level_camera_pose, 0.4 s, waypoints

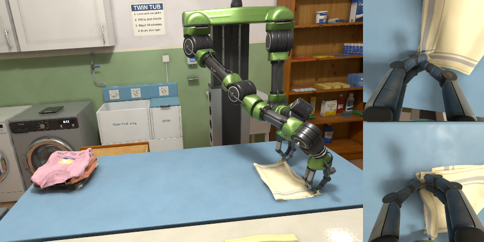R 489 590 881, -5 100 -1, -99 -5 -16, 6, tips 0 -13 146, 12 10 147, -12 10 147. L 450 555 1094, 3 100 0, -98 3 -17, 0, tips 0 -1 143, 12 -1 146, -12 -1 146. Base. Camera 1458, -2 31 95, 100 6 0
R622647470495600499401495484006t500500500i500500500m500500500 L613639524503600500402503483000t500500500i500500500m500500500 B500500500

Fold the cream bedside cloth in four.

R621648470494600499401494484000t500508499i500490499m500490499 L613639524503600500402503482001t500477484i500518490m500520488
